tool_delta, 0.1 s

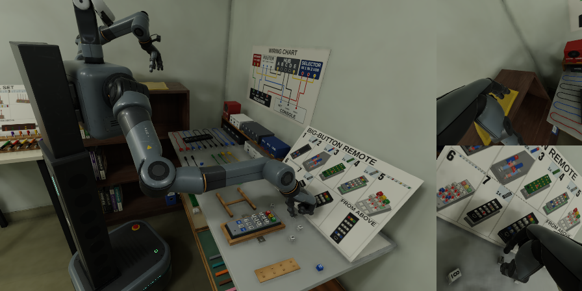R 316 523 557, 7 100 4, 98 -7 17, 9, tips 17 29 124, 25 64 125, 6 44 75, -13 40 66. L -343 145 1224, 0 100 0, -15 0 -99, 96, tips 17 13 122, 29 -106 123, 6 -107 125, -18 -107 121. Camera 555, 3 44 90, 100 -6 0

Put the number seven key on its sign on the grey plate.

R500500506500500500498t501501500i500496499m500500499r500500500 L500500500
